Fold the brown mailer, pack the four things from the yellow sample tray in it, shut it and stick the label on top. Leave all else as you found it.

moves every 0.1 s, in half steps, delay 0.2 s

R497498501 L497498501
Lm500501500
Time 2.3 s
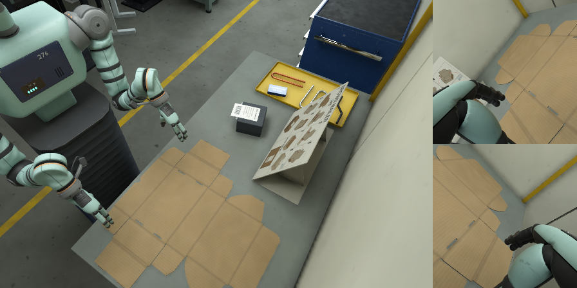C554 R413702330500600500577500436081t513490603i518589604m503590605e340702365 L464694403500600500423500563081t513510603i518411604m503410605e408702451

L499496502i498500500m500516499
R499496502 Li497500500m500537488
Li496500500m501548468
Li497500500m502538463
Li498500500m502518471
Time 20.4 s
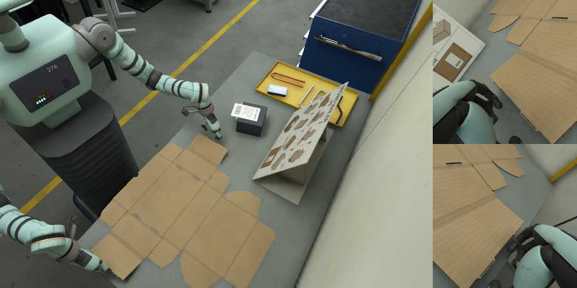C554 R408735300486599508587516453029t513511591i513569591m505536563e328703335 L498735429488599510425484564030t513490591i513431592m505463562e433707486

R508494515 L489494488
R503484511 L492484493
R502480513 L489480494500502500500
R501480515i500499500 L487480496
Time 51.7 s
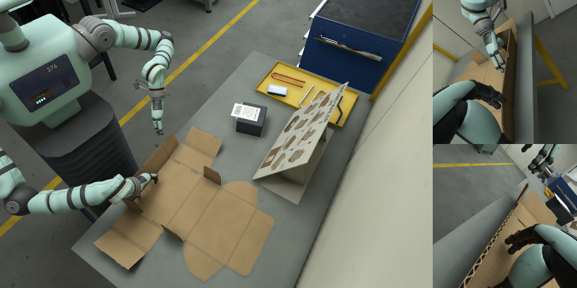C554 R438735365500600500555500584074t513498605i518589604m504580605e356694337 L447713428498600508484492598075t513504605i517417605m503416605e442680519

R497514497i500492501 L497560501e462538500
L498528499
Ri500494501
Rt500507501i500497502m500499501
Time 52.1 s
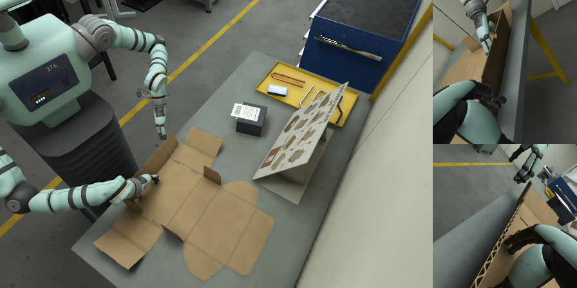C554 R438735366501600500555499584072t513497605i518583605m504579604e356695338 L446724430498600509481491598075t513504604i517417605m503416605e434687520

Rt500514501i500494502m500497501
Ri500493502
Rt500517501i500491501m500495501
Rt500517501 L502498494
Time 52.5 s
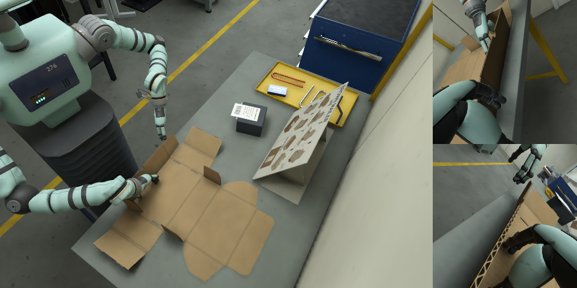C554 R438735366501600500555500584069t513499605i518581607m504580605e356695338 L446724430498600509481491598075t513504604i517417605m503416605e434687520

hold
hold
hold
L546496483500488500500t500495500i500507501m500505500
L588496464500476500500
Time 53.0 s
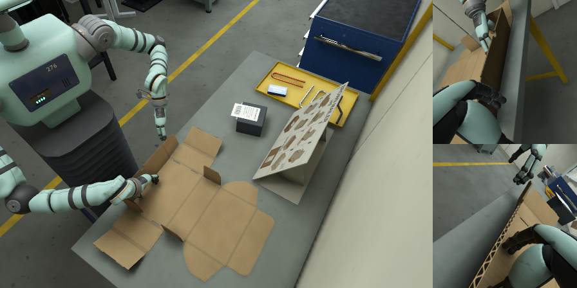C554 R438735366500600500555500584067t513500605i518579607m504579605e356695338 L447724429498600509481491598075t513504604i517417605m503416605e434687520

L578496444494470498500t500495500m500505500e525528443
Rt501513500i500494500 L546496431487466496500t500496500i500504500m500505500e500550437
Rm499496500 L513496430485462493500t500495500m500505500
Rt500512500 L488496435486462491500i500503500m500505500
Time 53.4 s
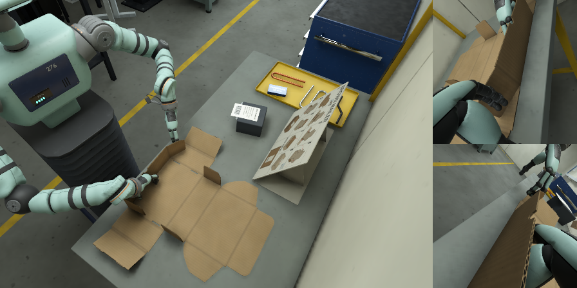C554 R438735366500600500555500584065t513501605i518579607m504579605e356694338 L461724420497600506464494593064t513499605i517424606m504422605e439692508

Rt500511501i499496501m499497501 L475496443489464490500t500496500i500504500m500505500
Rt500508501i500497501m500499501 L470496450490464491500t500496500i501503500m500505500
Rt500505500i500499500 L472496457492462493500t500496500i501503500m500505500
R497514497t500503500m500500501 L475498462494462494500t500496500i501503500m500505500
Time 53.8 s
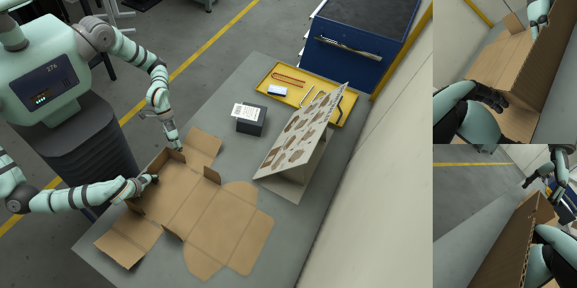C554 R438735366500600500554500584065t513501605i518579606m504579605e356694338 L458724406504600496437506577052t513494605i517429606m503429605e432704495

Rt500506500i500498500m500499500 L477498463497464495500t500496500i500504500m500505500
Rt500504500i500499500 L480498466499466497500t500496500i500504500m500505500
Rt500503500i499500500m500500501 L482496471498476499500t500496500i500505500m500505500
Rt500501500 L483496475500486500500t500496500i501500500m500505500
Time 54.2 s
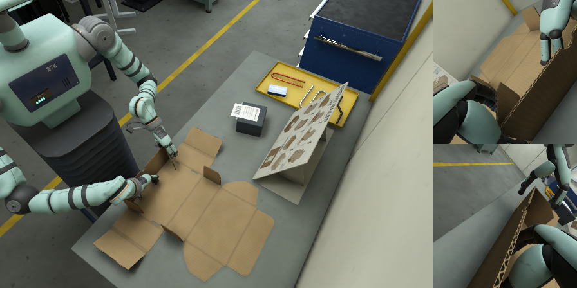C554 R438735366500600500555500584065t513501605i518579606m504579605e356695338 L454724398508600494418510557043t513490605i517433606m504435605e421713481

Rm500500501 L485498480t500496500m500505500
Rt500499500i500501500m500501501 L487498483t500501500m500505500
L487496487m500505500
L488496492m500505500
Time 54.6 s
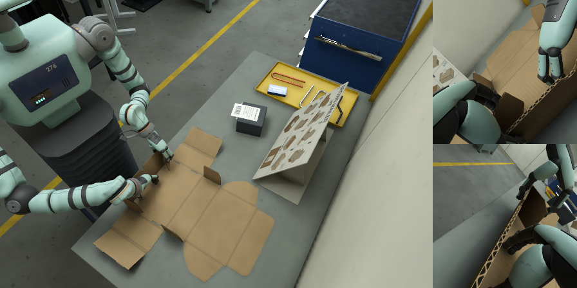C554 R438735366500600500554500584066t513501605i517580606m504579605e356695338 L451724394508600495415510552037t513487605i518434606m504440605e417714474

Rt500499500 L489498494m500505500
Rt500498500 L491498497t500499500i500501500m500501500
L491498497t500494499i499504499m500501499
Ri500501500 L492498497t501491499i499506499m500501499
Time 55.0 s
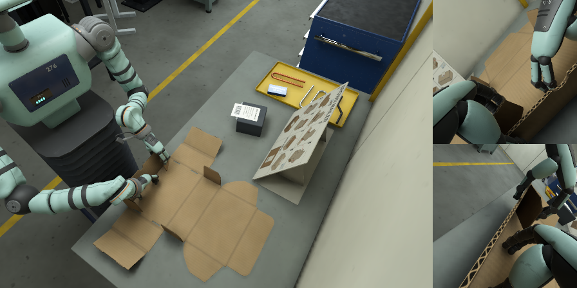C554 R438735366501600500555500584066t513501605i518580606m504579605e356695338 L448724392508600495415510552037t512489605i518433606m503445606e416715473

L492498499
L492498499t501493499i500504499m500504499
L494496498i500503500m500505499
L496496499t500496500i500503500m500505499
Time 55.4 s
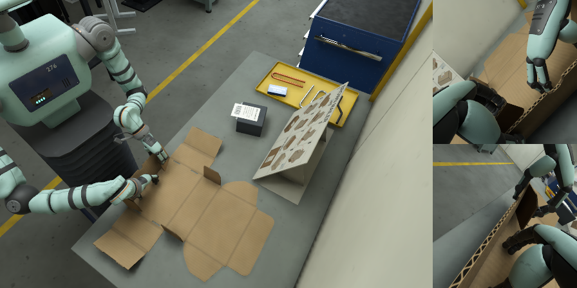C554 R438735366501600500555500584067t513501605i518581606m504579605e356695338 L447724392508600495415510552027t513481604i517439605m503445605e414715473

Li500503500m500504499
Lt500496500i500503500m500504499
Lt500494499i500503499m500504499
Li500503500
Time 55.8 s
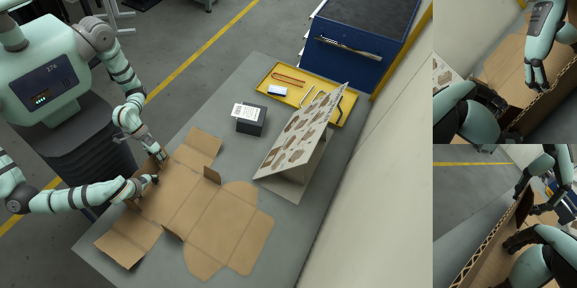C554 R438735366501600500555500584067t513501605i518581606m504579605e356695338 L446723392508600495415510552022t513480604i517442605m503449605e414715473

Lt501493499i500503500m500504500
hold
Lt501494499i500503500m500505499
Lt500494499i500503500m500505499
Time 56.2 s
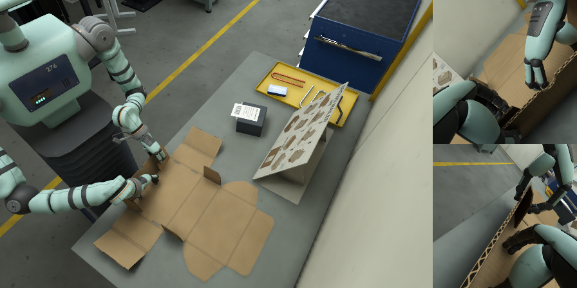C554 R438735366501600500555500584067t513501605i518581606m504579605e356695338 L446723392508600495415510552015t513476604i517446604m503451605e414715473

Lm501505499
Lt500494499i500503499
L498492499t501496499m500503499e505498497
L498464499t500499500i500499500m500501499e516496484
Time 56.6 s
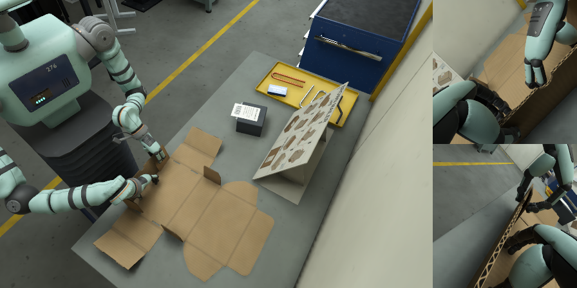C554 R438735366501600500555500584067t513501605i518581606m504579605e356695338 L446723392508600495415510552010t512474603i517448604m503454605e414715473

L503436499501502498500t500501500m499500500e527492471
L520436498502520494500t500502500i500496501m500498500e549484487
R497510497 L540452499503540491500t500502500i500496501m500497500e578472519
R503492497 L559474501506560487500t500507501i500493501m500490500
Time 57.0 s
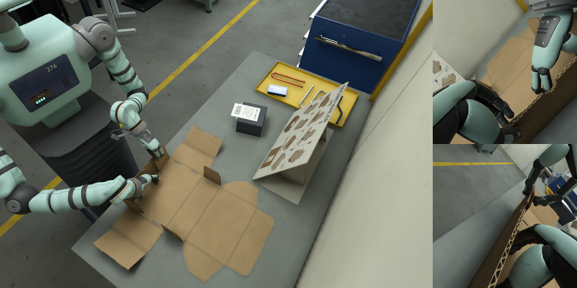C554 R438735366501600500555500584067t513501605i518581606m504579605e356695338 L447715392509599495417511554011t512474604i517448604m503454605e421713470

R512472496 L569488502507574485500t500505501m500488500
R539468496t500498500i500499499m499501500 L575490502506580483500
R562480497 L575490502506580483500t500502500
R575490495 L575494495506576481500
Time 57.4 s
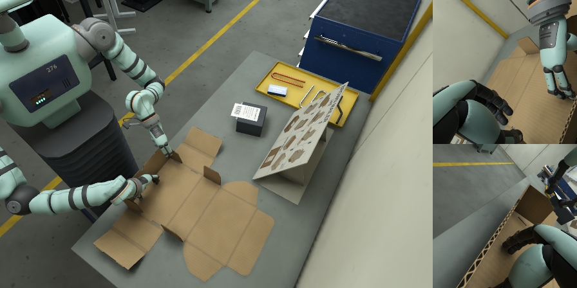C554 R441732364500600500555500584069t513500605i518581606m504580605e360692337 L460710392517598494452514587024t512479605i517442605m503444605e444700483

R576494494 L579496484505572478500e553440505
R559504494 L582502470506568475500e544454475
R537516496 L582506462507564473500e539462452
R516528497 L577512458507560473500
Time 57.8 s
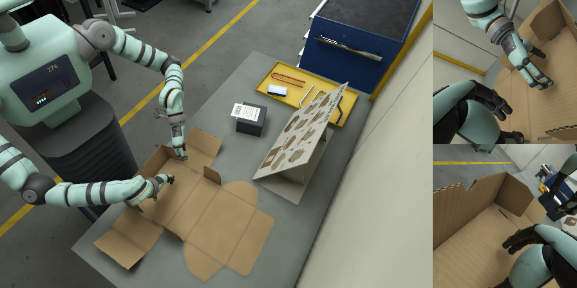C554 R458731363499600500554500584070t513498605i518580605m503581605e376682345 L480710388528595486515510598028t512481604i517441605m503441605e457686485

R502532501 L568518461506552475500
R497518501 L549530472506532483500
R494516498t500501500 L532540481503512492500
L516530489
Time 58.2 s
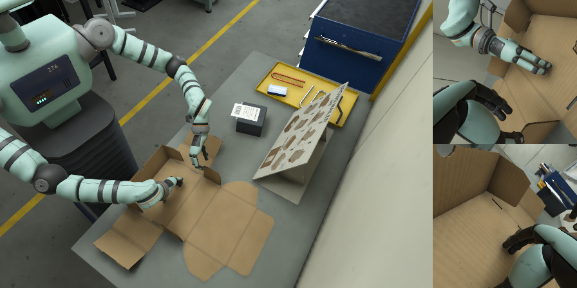C554 R461735363500600500554499584070t513497605i518580605m503579604e380680348 L494713380537591478549501587028t512481604i517441605m503441605e462681473

Rm501503502 L506512496
hold
Rt500502500
Rm500504502
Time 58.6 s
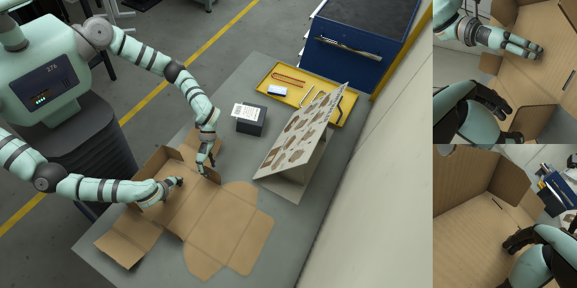C554 R461735363501600500555499584070t513497604i518580605m504579604e380680348 L497718379538590478551499586028t512481604i517441605m503441605e461682470

Rt500503500
Rm500504502
Rm499505502 L500500500
hold
Rt500503501
Rm499505502
R500498500500500500500t500503501
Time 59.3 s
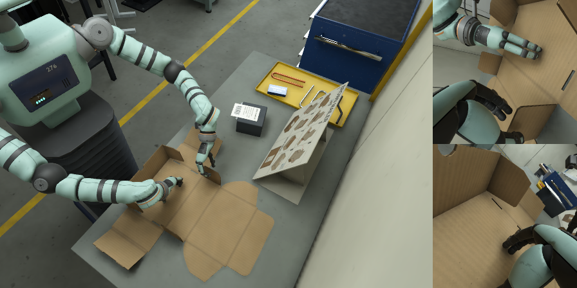C554 R461735363501600501555499584070t513497604i518580605m504580605e379680348 L497718379538590478551499586028t512481604i517441605m503441605e461682470

Rm499506502
Rt500501500
hold
Rt499500500m499502500
R496502501t500499500
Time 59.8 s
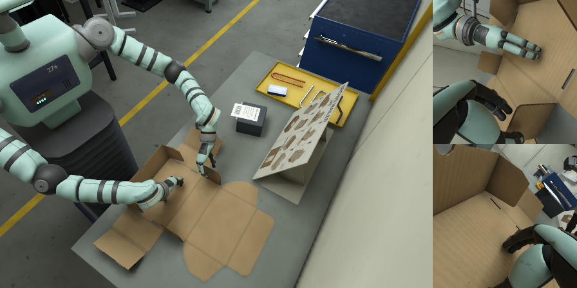C554 R462735363502600501554498584070t513499605i518580605m504583606e379681348 L498719378538590478551499586028t512481604i517441605m503441605e461682471

R494512500497500503500m500501500 L497496501
R489520501496500505500t500499500 L496492501498500499500
R487522500t500499500m501500500
Rm501499500
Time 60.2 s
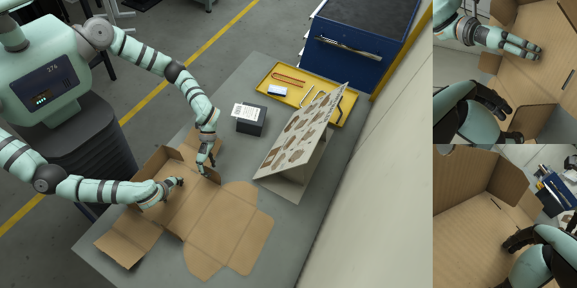C554 R461735363501600500555499584070t512499605i518580605m502583605e379680348 L497718379538590478551500586028t512481604i517441605m503441605e461682471

Rt502498500
Rt503498500
Rm503498502
Rt504499500
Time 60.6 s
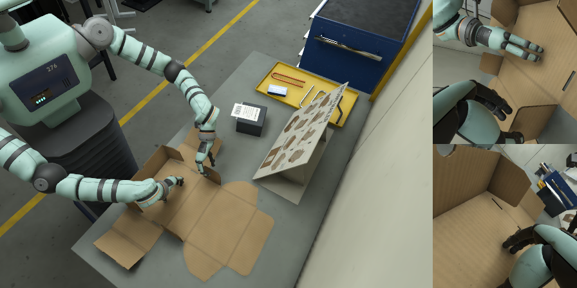C554 R461735364501600500555500584071t511498605i518580605m501583604e379681348 L497718379538590477551500586028t512481604i517441605m503441605e461682471

hold
Rm504497502 L497498497
Rt504499499
hold
R489520496t505499500m504496503
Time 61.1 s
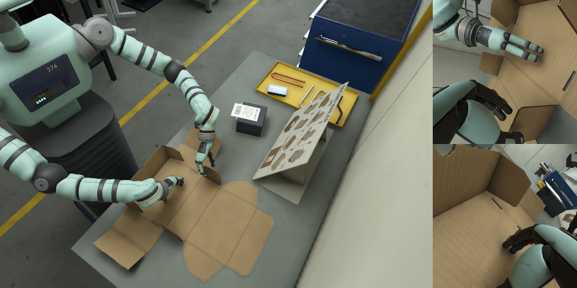C554 R462735363501600500555499584071t511498604i518580605m502583604e379681348 L497718379538590477551500586028t512481604i517441605m503441605e461682471

hold
Rm504495503 L501504496t500499500
Rm504494502 L507520492t501494499i500503499m500502499
L512532489t500497500i500502500m500502500
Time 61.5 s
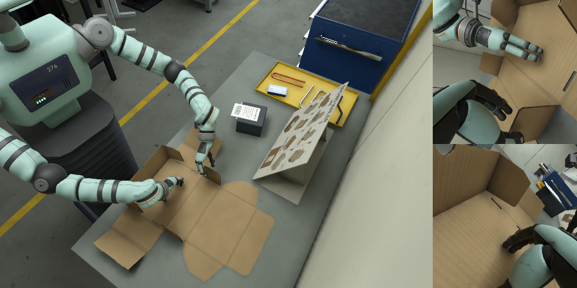C554 R462735363502600500555499584071t512498604i518580605m503583605e379681348 L497718378538590477551500586028t512481604i517441605m503441605e461682470

Rt505498500 L513534487t500497500m500501500
Rm504493501 L509524490t501493498i500505499m500502499
L504510495t500501500i501500500m501500500
Lt500496499i500503499m500502500
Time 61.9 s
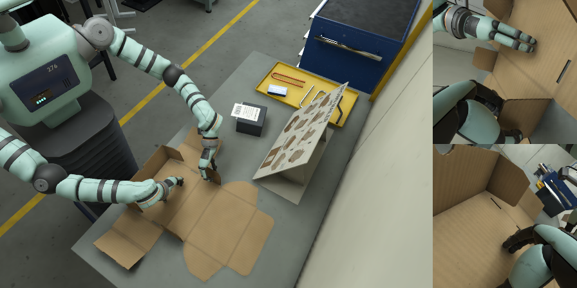C554 R462735363502600501555499584071t513498604i518580605m503582605e379681348 L500726376538590477551500586021t513476604i517443605m503442605e459684466

Rm503493502 Lt499503501i500499501m500501501
Rm503493502 Lt500499500i500501500m499500500
Lt500502501i500500501m500501500
Rt505499501 Lt500497501i500504500m500505500
Rm502492502 Lm500504500
Lt500496500i500505500m500505500
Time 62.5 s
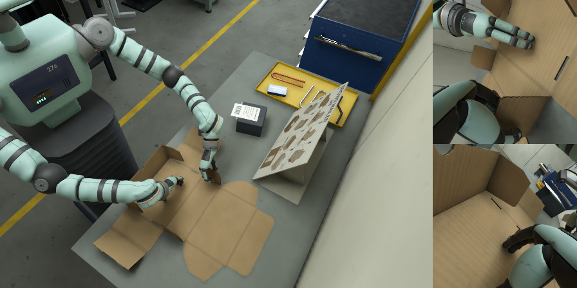C554 R462735363502600500555499584071t512498604i518580605m504582605e379681348 L500726376538590477551500586018t513475604i518445605m503444605e459684466

Rt505499500 Lt500495500i500505500m500505500
Lt500495500i500505500m500505500
Lt500495500i500505500m500505500
Lt500495500i500505500m500505500
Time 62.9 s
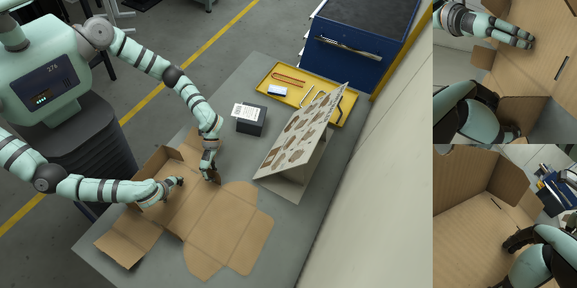C554 R462735364502600500555499584071t513498605i518580605m504582605e379681348 L500726376538590477551500586008t513471605i518450605m503450605e459684466

Rm502491501 Lt500495500i500505500m500505500
Rt505500499 Lt500499500i500505500m500505500
Lt501487495i499508496m500503498
Lt503475487i499515491m501506495
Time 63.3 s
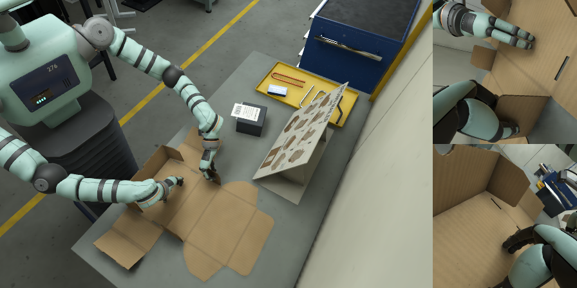C554 R462735364502600500555499584071t513497605i518580605m504581605e379681348 L500726376538590477551500586000t513468605i518455606m503455606e459684466

Lt505466480i498519488m501508494
Lt504469482i499520489
Rm502490502 Li500521489m500511495
Rt504501501
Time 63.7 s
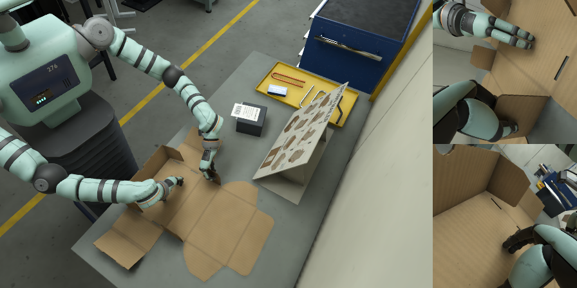C554 R462735363502600501555499584072t513497604i518580605m504582605e379681348 L500726376538590477551500586000t513465604i517455605m504455605e459684466

R498498499500500500500
Rt504502501
Rt500501500
Rt497500500
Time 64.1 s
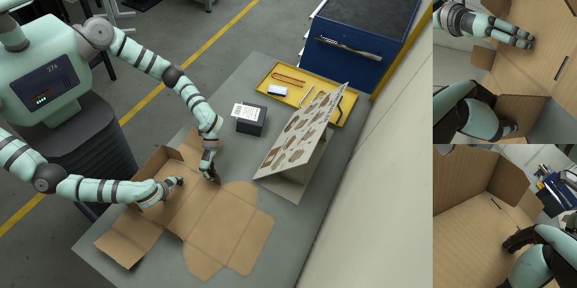C554 R462735363503600501555497584068t516498605i518580605m505576606e379681348 L500726376538590477551500586000t513465604i517456605m501456605e459684466

Rm500498500
R492502499t497500500m500499500
R487512496497500503500m499500500
R483520494496500507500m499501500 L497496501500500500500
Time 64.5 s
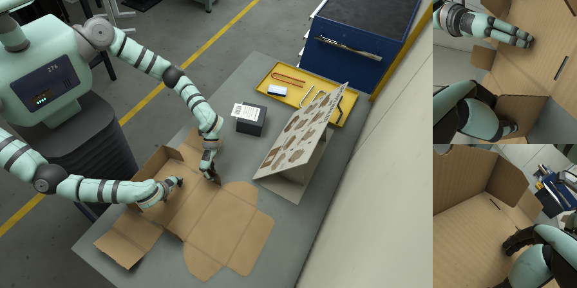C554 R462735363502600501555498584068t513498605i518580605m505576606e379681348 L500726376538590477551500586000t513465604i517456605m501456605e459684466

R485520495m499501500
R489520496
Rt502497500m501500501
hold
